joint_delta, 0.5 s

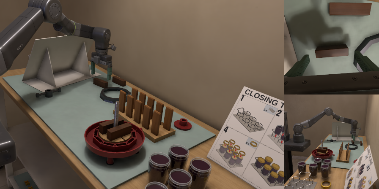R joints -25 69 36 0 75 12, 744 241 76, 0 -1 -100, 22 -97 1, 110. Torso joints 520. Base. Camera -44 -929 600, 63 66 -40, 75 -66 10

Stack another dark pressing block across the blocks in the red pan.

R503517510505469496500 B500500500
